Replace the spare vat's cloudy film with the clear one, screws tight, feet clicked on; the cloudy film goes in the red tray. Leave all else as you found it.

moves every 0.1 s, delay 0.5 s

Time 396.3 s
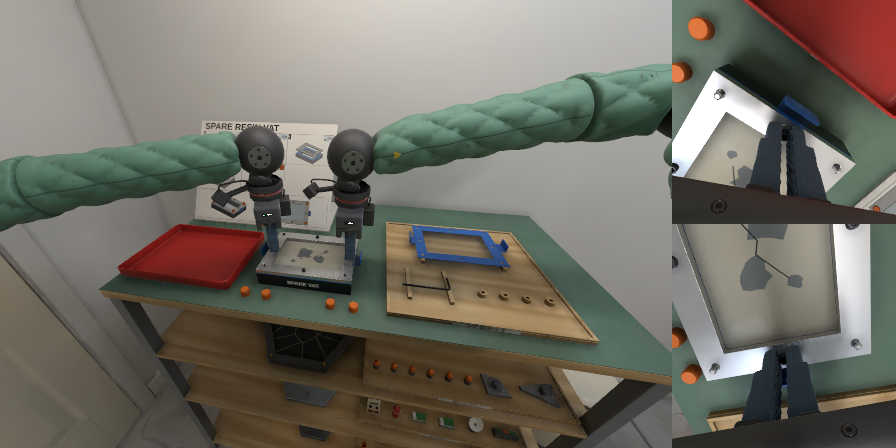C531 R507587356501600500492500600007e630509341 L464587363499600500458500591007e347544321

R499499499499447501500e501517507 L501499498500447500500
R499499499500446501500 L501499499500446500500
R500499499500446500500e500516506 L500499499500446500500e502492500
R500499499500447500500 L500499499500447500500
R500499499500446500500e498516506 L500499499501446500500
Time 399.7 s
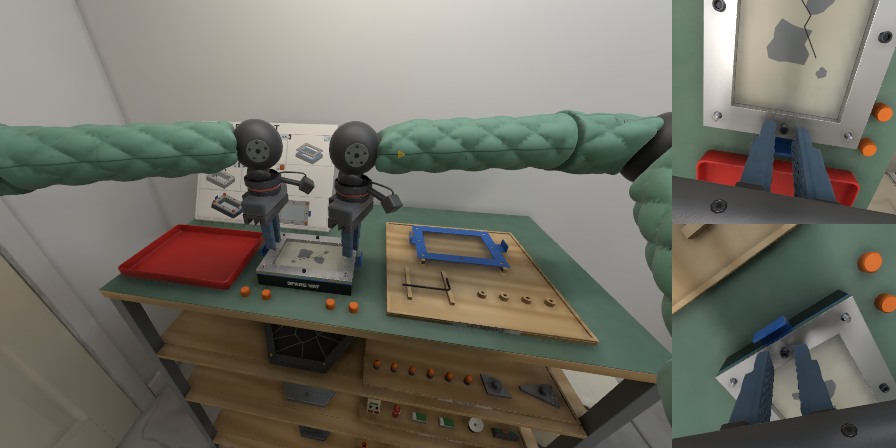C531 R508583356500600500449500414020e633526346 L465584363500600500465500406016e347531317

R516495496500513500500 L506498493500547500500e504512507
R516496496500513499500 L506497494500547500500e506512508
R517496496500513499500 L505497494500547500500e505511507
R517496496500514500500 L505499493500548500500e505512507
R518496496500514500500 L506499493500549500500e504512507
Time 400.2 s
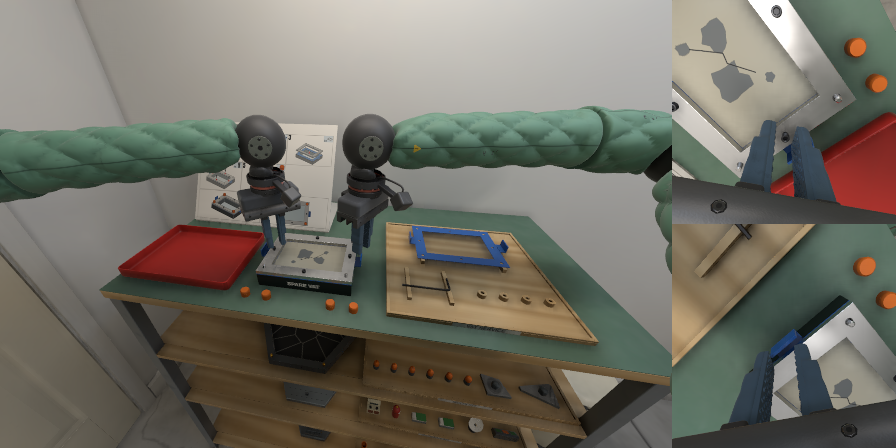C531 R515581355499600500433500426020e640525340 L468582360500600500405500468016e348534320

R518496496500514500500 L506498493501548500500
R518496496500514500500 L505498493501548500500
R517496496500514499500e513501488 L505498493500548500500
R516496496500513499500 L505499493500547501500
R516496496500513500500 L505499493500547501500e505511507
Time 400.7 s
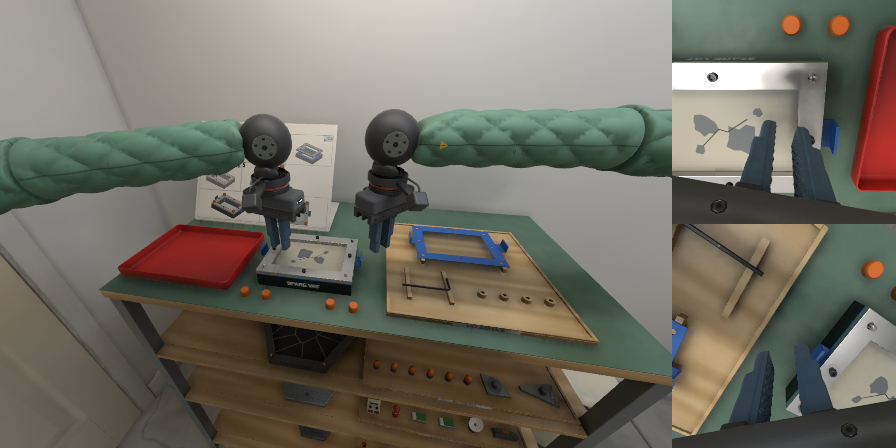C531 R524579353500600500416500445020e648525333 L471582357500600500416500555016e350539323

R516496496500513500500 L505499493500548500500e506510506
R516496496500513500500 L505498493500548500500e505512506
R514496496500512500500 L505498493500548500500e507512507
R513496496500511499500 L505499493500547500500e506510506
R513497497500510499500 L505499493500547500500
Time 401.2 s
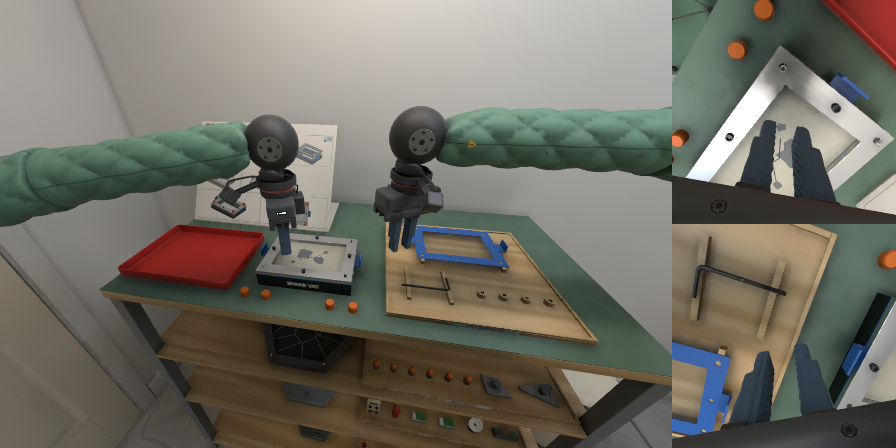C531 R534578352500600500405500469020e657526325 L474582354500600500492500600016e353544326

R512497497500510500500 L505499493500548500500
R511496497500510500500 L505499494500549500500
R510496497501508500500 L505498494500548500500e503494502
R509497497501508500500 L505499493500548500500e501486500
R509497497500507500500 L505498492500547500500
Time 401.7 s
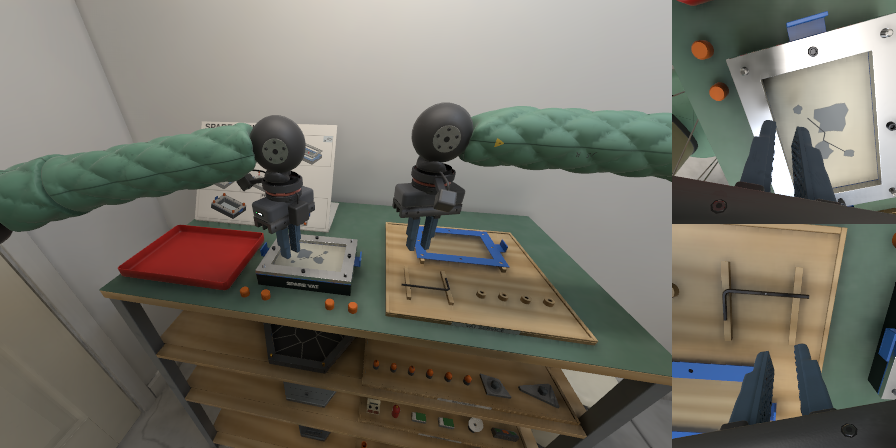C531 R542577350500600500400500491020e663528318 L477581351500600500573500568016e355549329

R508498498500506499500 L505499493500547500500
R506498498500506499500 L505499494500548500500
R505498498500506500500 L505498494500547500500e503498503
R505497498500505500500 L504499494500539500500e500485499
R505497497500503500500 L503498494500530500500e500493500
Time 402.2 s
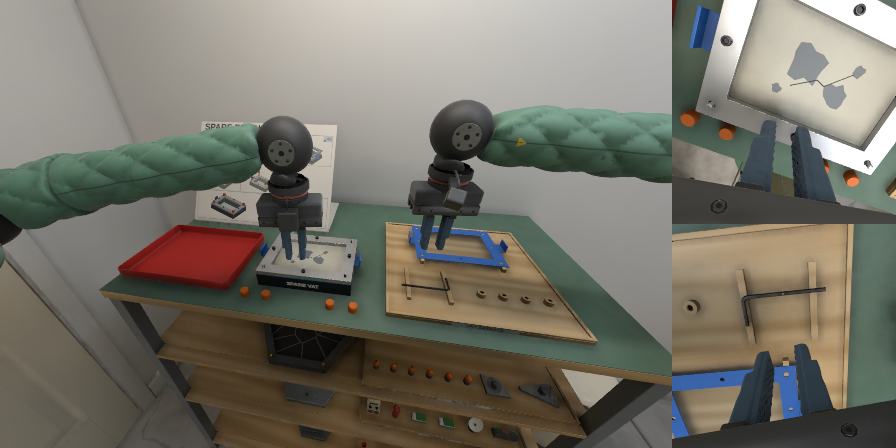C531 R548576349500600500400500507020e668530312 L480581347500600500599500483016e358548331

R502498497500502500500 L501498496500518500500
hold
hold
hold
hold
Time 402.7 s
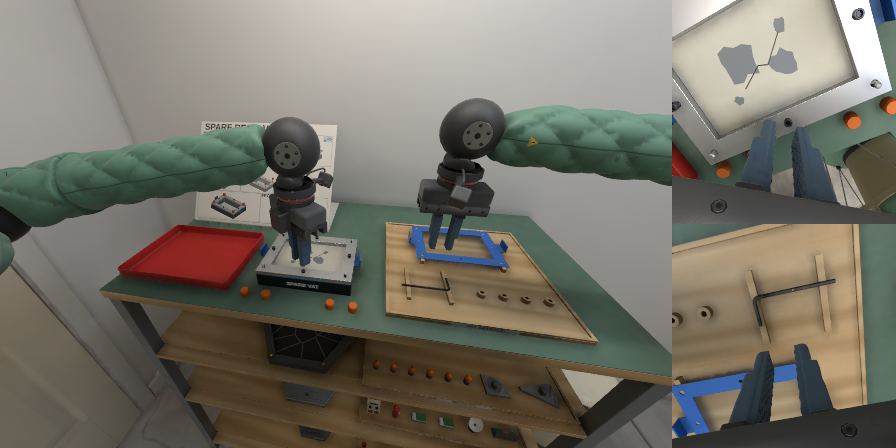C531 R552575349500600500401500516020e670531309 L483581345499600500558501419016e360546332

R500498499
L500504499500500499500
L500512498
L500515498
L500512499
L499506499500500500484
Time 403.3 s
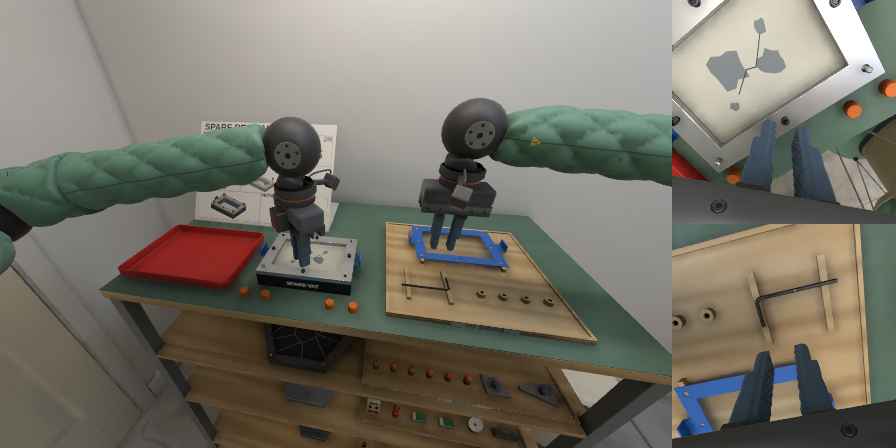C531 R552575348500600500401500517020e670531309 L483581345499600500554501416016e360547332

hold
hold
hold
L500499499500487500500
L500499499500465500500e501494500
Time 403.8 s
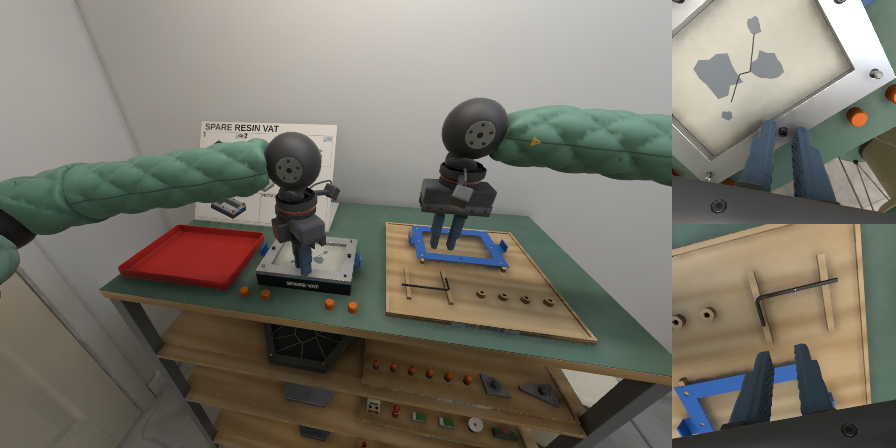C531 R552575349500600500401500517020e670531309 L483587344500600500554500416016e359551332

L500499499500450500500
L500499498500446500500
L500499498500446500500e498491498
L500499498500446500500
L499499499500446500500e500490498
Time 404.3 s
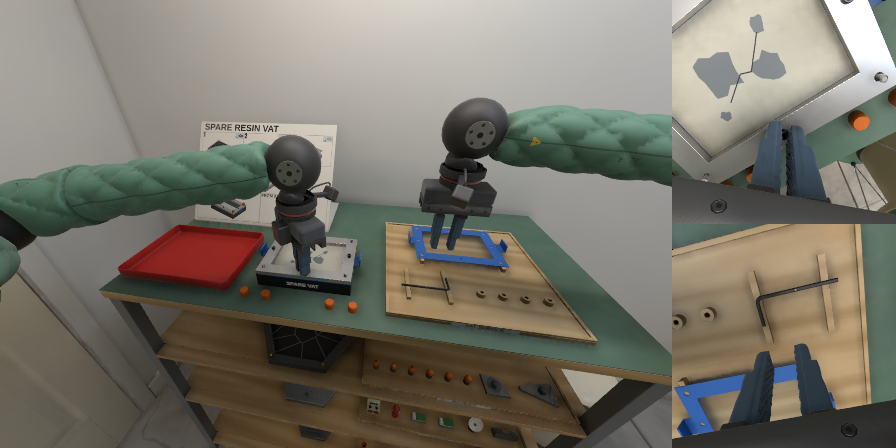C531 R552575349500600500401500517020e670531309 L483588345500600500566500425006e359550332

L500499499500447499500
L500499499500446499500e500491498
L500499499500447500500
L500499499500446500500e500489498
L500499499500446500500
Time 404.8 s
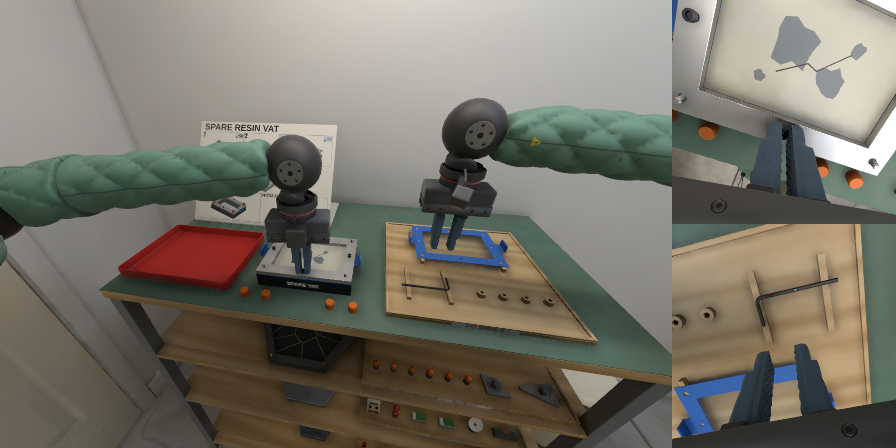C531 R552575349500600500401500517020e670531309 L483587344500600500599500517006e359543331

L500499499500446500500e500489498
L500499499500446500500
L500499499500446499500e501489497
L500499499500447499500
L500499499500447500500e500487497
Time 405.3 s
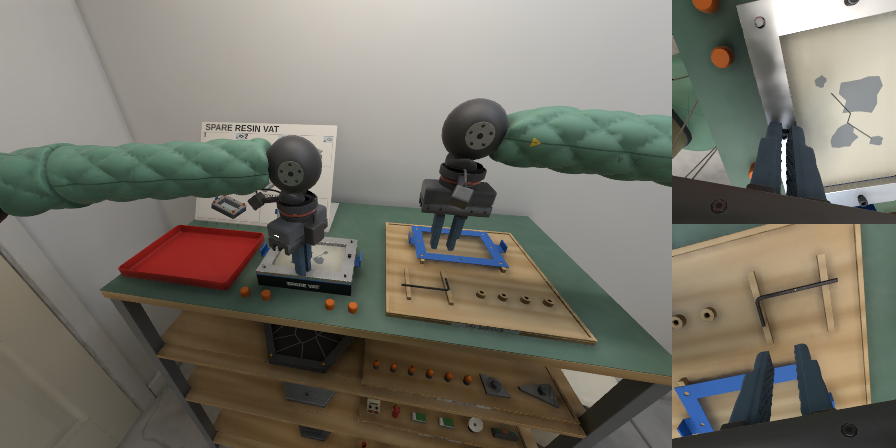C531 R552575349500600500401500517020e670531309 L483587345500600500538500593006e358536329

L500499499500445500500
L500499499500446500500
L500499499500446500500e501488497
L500499499500445500500
L499499499501443500500e502485496
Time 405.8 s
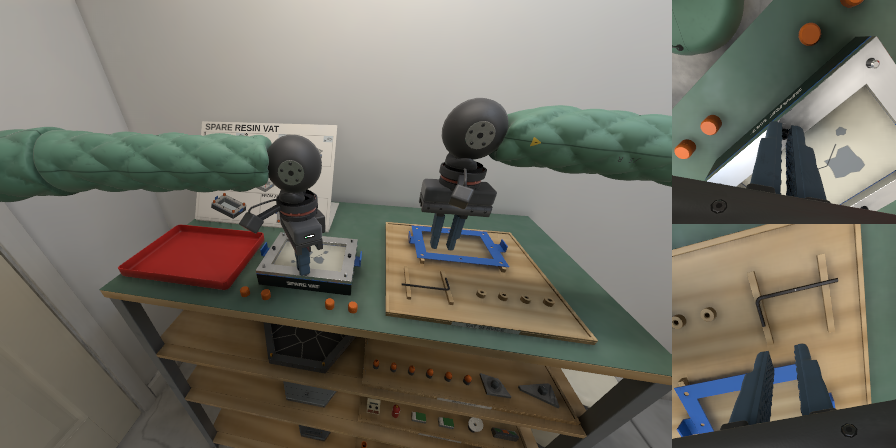C531 R552575349500600500401500517020e670531309 L483587345500600500440500580006e359528327

L499499499501444500500
L499499499500443500500e503484496
L499499499500444500500
L499499499500444500510e505484496
L499499499500461500500
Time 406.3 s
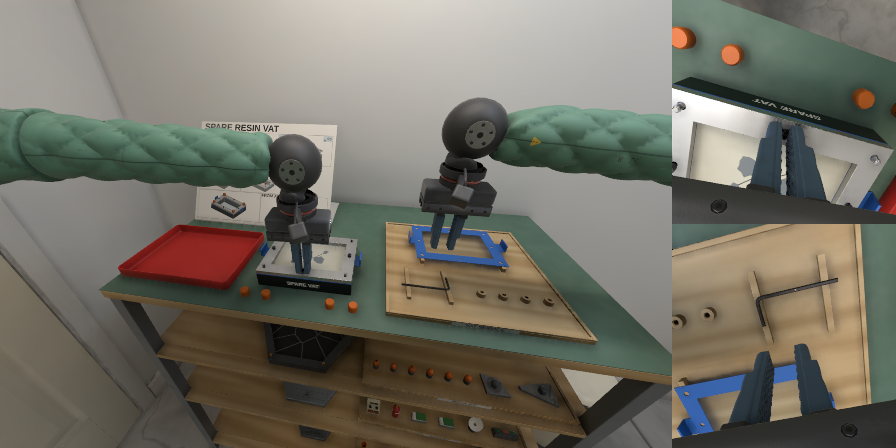C531 R552575349500600500401500517020e670531309 L483587345500600500401500489006e360519325

L499499499500483500500
hold
L499498499501501500500
L500498499501517500500
L500499499500540500500e499516507
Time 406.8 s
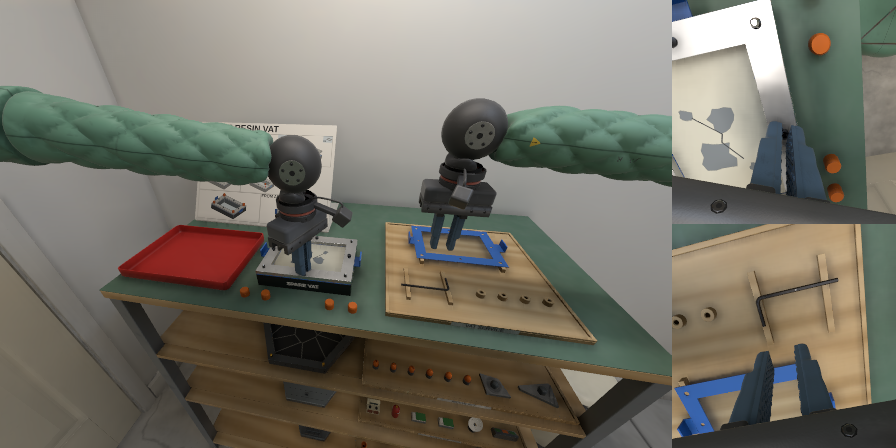C531 R552575349500600500401500517020e670531309 L483587345500600500459500409006e361510322

L499499499500553500500
L499499499500556500500e497522508
L499499499500556500500
L499499499500557500500e498521508
L500499499500556500500
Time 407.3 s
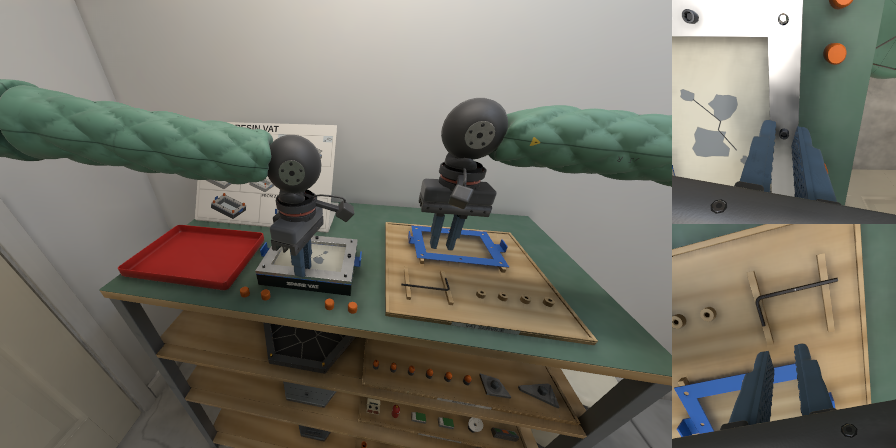C531 R552575349500600500401500517020e670531309 L483587345500600500449500414016e360512322

L500499498500556500500e499518507
L499500498500556500500
L499499499500554500500
L499499499500554500500e499517505
L499499499500553500500
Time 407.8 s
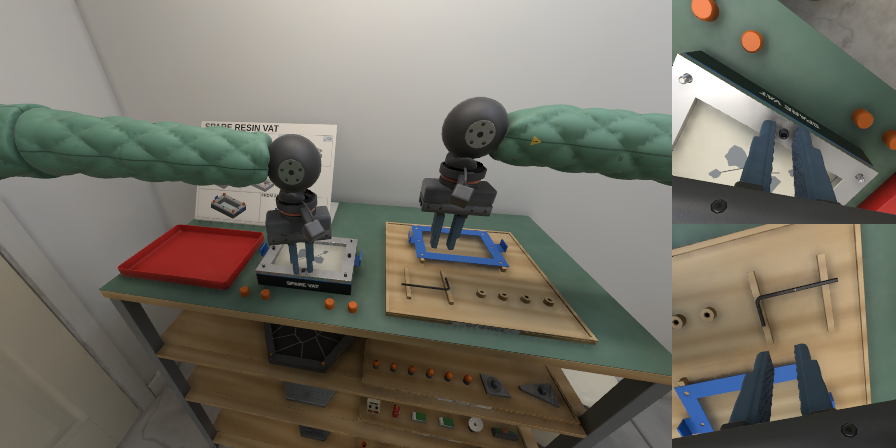C531 R552575349500600500401500517020e670531309 L483587345500600500400500502016e359523325

L500499499501553500500
L500499499500553500500e500516505
L499499499500553500500
L499499499500553500500e499515504
L499499499500554500500
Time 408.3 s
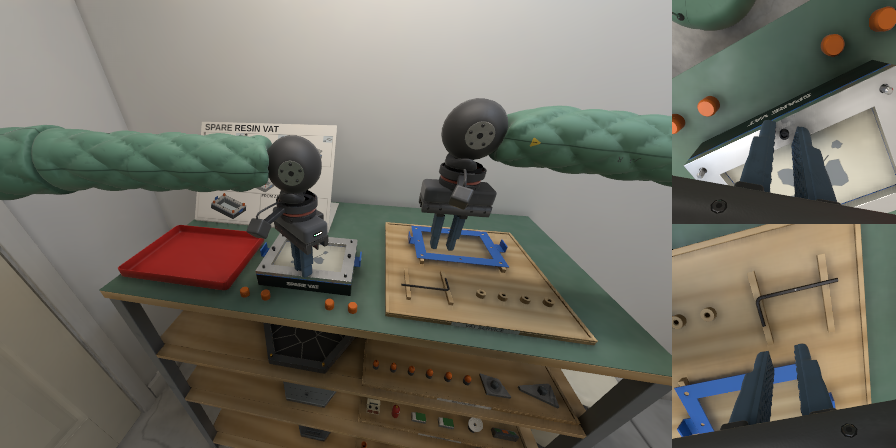C531 R552575349500600500401500517020e670531309 L483587344500600500452500588016e358531328

L499499499500554500500
L499500499500553500500e501516504
L500499499500554499500
L500499498500553499500e501514503
L499499499501555500500
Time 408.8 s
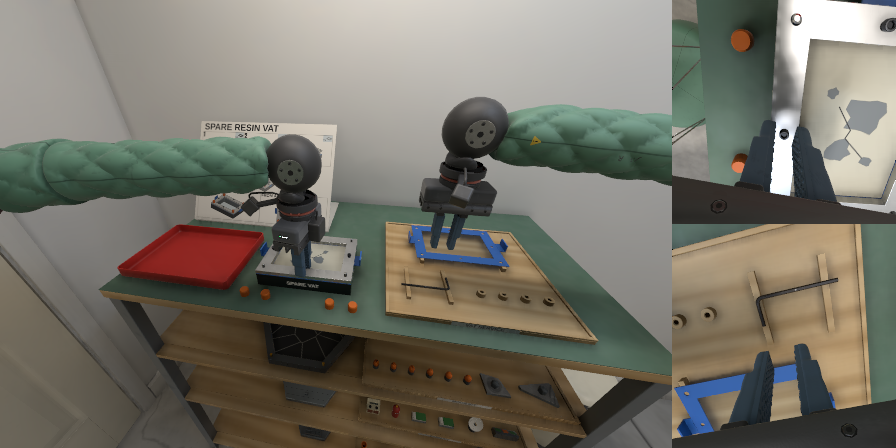C531 R552575349500600500401500517020e670531309 L483587345500600500550500587016e358539330

L499499499501554500500
L500499499500553500500e503514504
L499499499500554500500
L499499499500553500484
L499499498500535500500e501510502
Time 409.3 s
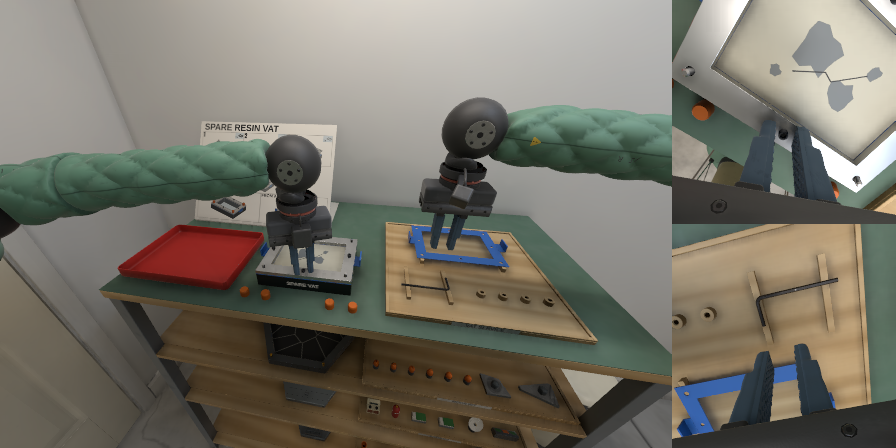C531 R552575349500600500401500517020e670531309 L483588344500600500600500503016e359545331

L499499499500514500500
hold
hold
hold
L499498499500476500500
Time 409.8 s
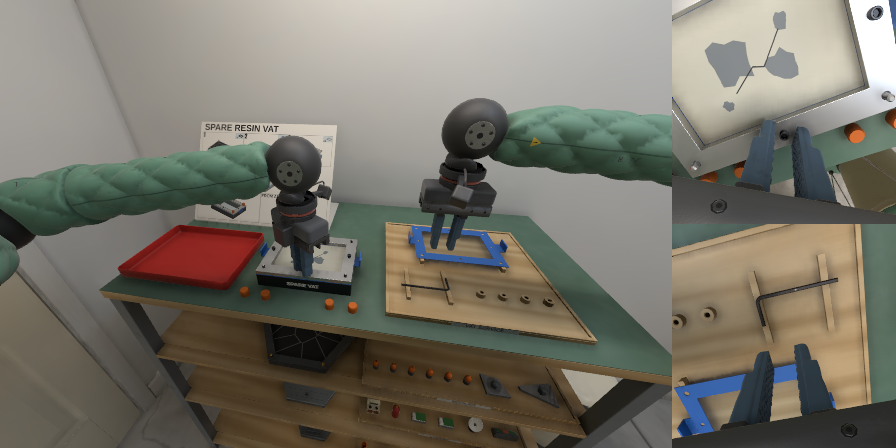C531 R552575349500600500401500517020e670531309 L483588344500600500559500419008e360552333

L499498499500453500500e498491498
L499498499500445500500
L499498499501447500500
L499498499501446500500e499489498
L499498499500447500500
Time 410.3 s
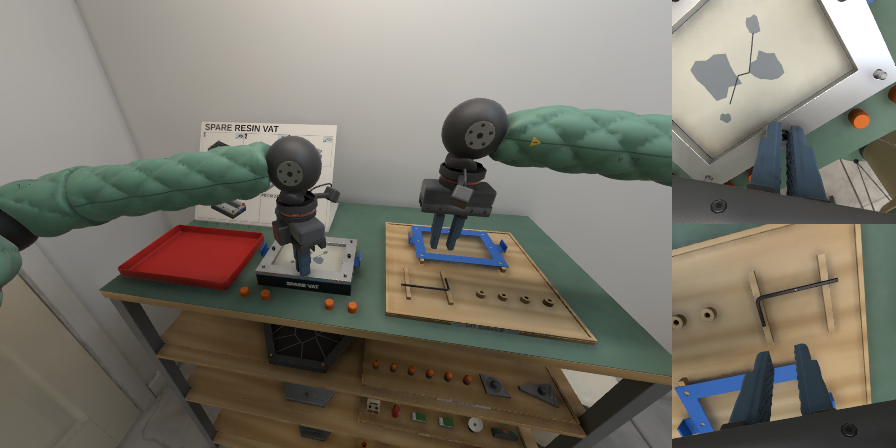C531 R552575349500600500401500517020e670531309 L483588344500600500565500424007e359551332

L500498499500446500500
L500498499500445500500e499488498
L500498499500446500500
L499498499500447500500
L499498499500446500500e500490498
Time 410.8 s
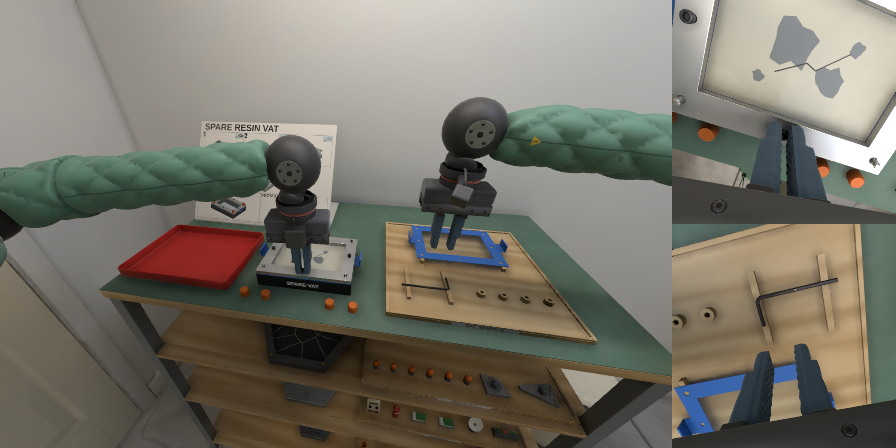C531 R552575349500600500401500517020e670531309 L483588345500600500599500516007e358544331

L500498499500446500500
L500498499500446500500e501488498
L500498499500447499500
L500498499500446499500e500488497
L499498499500447500500
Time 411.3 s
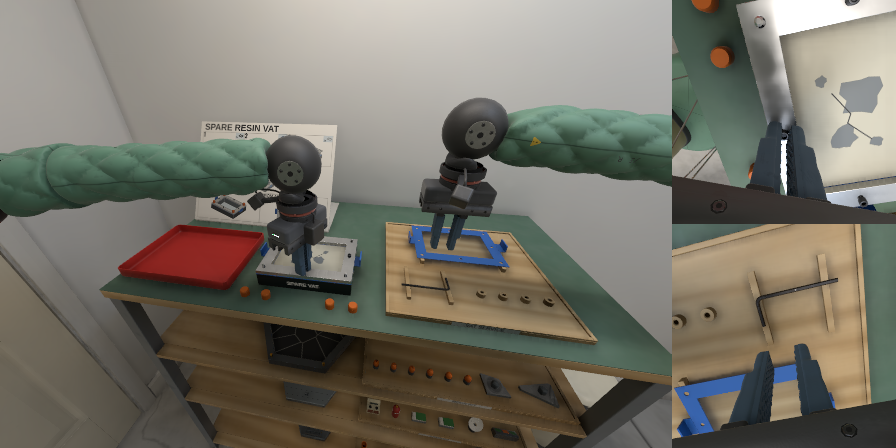C531 R552575349500600500401500517020e670531309 L483588345500600500538500593007e358537329

L499498499500446500500
L499498499500446500500e502488497
L499498499500446500500
L499498499500445500500e503486497
L499498499500445500500
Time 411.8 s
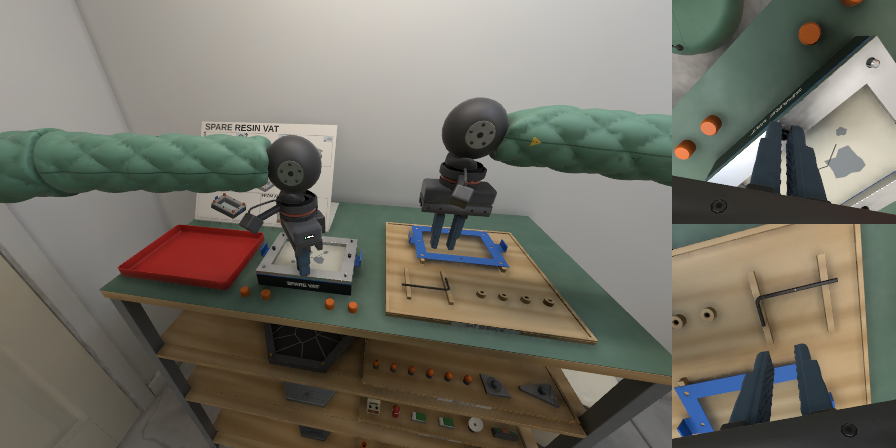C531 R552575349500600500401500517020e670531309 L483588345500600500441500581007e358530328

L499498499500443500500e503484496
L499498499500444500500
L499498499500443500500
L499498499500444500500e505483496
L499498499500450500510
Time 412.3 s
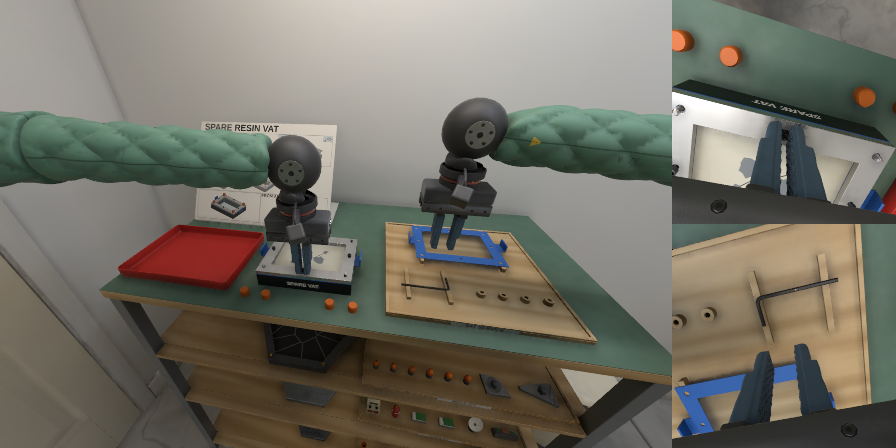C531 R552575349500600500401500517020e670531309 L483588345500600500400500490007e359521325

L499498499500469501509
hold
hold
L499499499501506500500
L499499499501526499500
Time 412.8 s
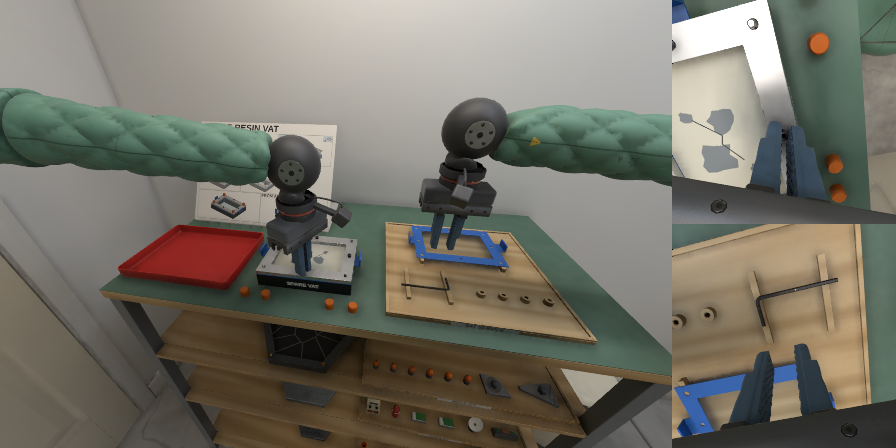C531 R552575349500600500401500517020e670531309 L483588345501600500458500409007e360511322

L500499499500546500500e497517507
L499499499500555500500
L500498499500557500500
L499500498500556500500e499521508
L499500499500555500500
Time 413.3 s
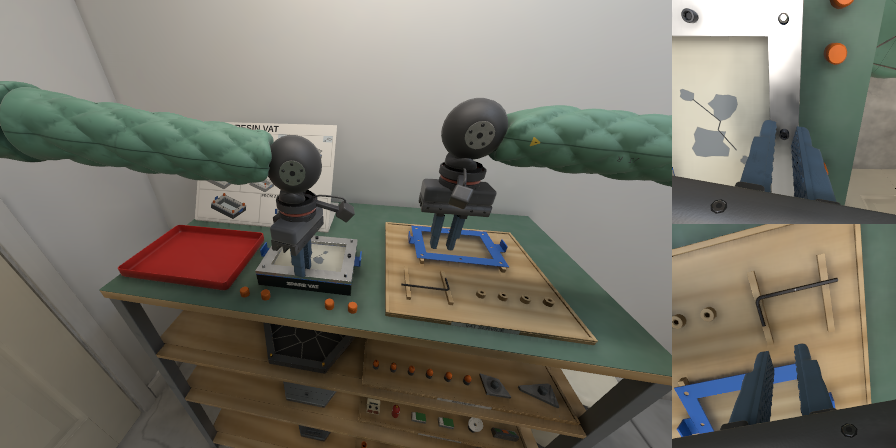C531 R552575349500600500401500517020e670531309 L483587345500600500451500413016e360512322

L499499499500556500500e499518506
L499499499500555500500
L500498499501553500500
L499499499501553500500e501518506
L499499499500554500500
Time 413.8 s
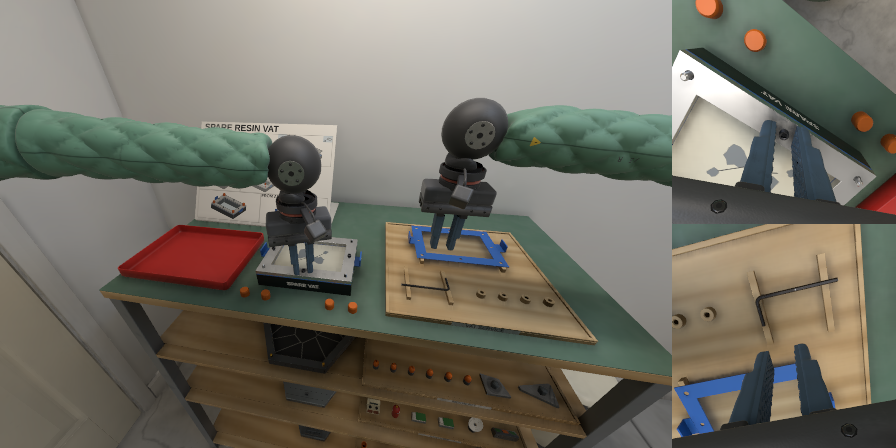C531 R552575349500600500401500517020e670531309 L483588345500600500400500500016e359522325

L499499498500553500500e501516505
L500499498500553500500
L499499499501554500500
L499499499501554500500e500516504
L499499499500554500500
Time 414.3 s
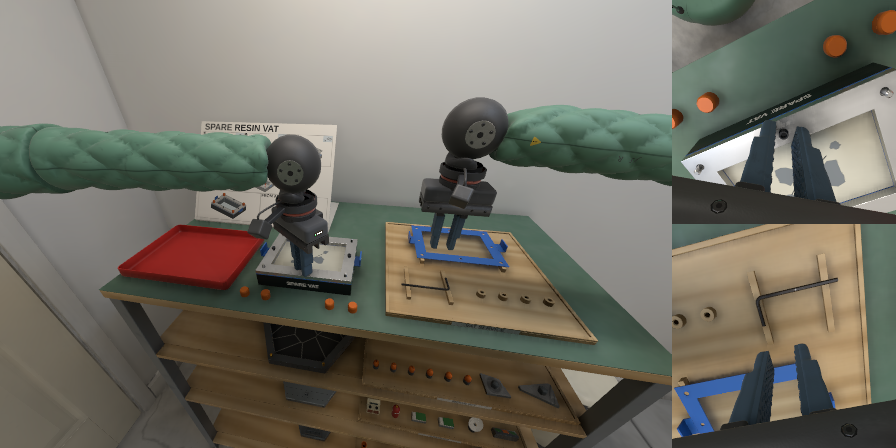C531 R552575349500600500401500517020e670531309 L483587345500600500449500586016e358531328

L500499499500555500500e503515505
L500500499500554500500
L499499499501554500500
L499499499501553500500e500514503
L499498499500553500500
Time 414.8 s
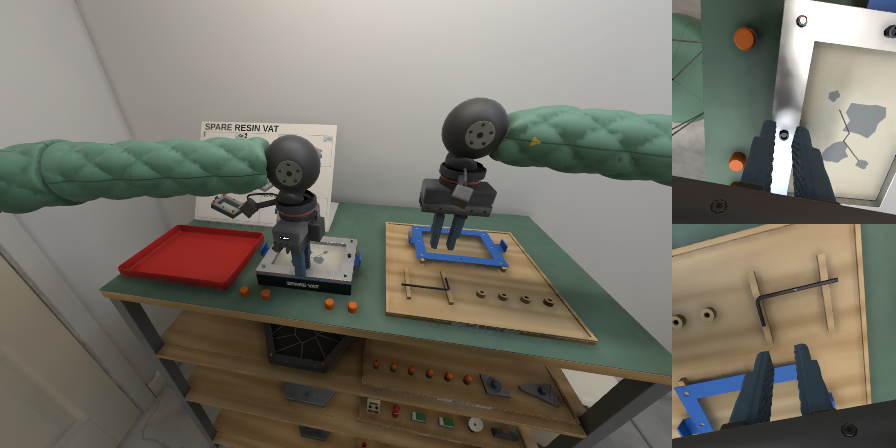C531 R552575349500600500401500517020e670531309 L483587344501600500545500589016e358538329

L499499498500554500500
L500500499500554500500e503514504
L500499499501553500500
L499498499501553500500
L499499499500548500484e501511502
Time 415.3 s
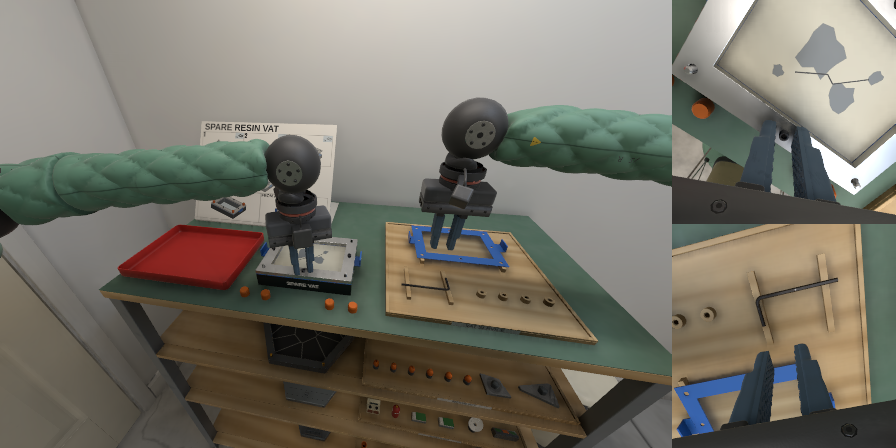C531 R552575349500600500401500517020e670531309 L483587345500600500600500508016e358545331

Re498498502 L499499499500529500500
L499499498500510500500
hold
hold
hold
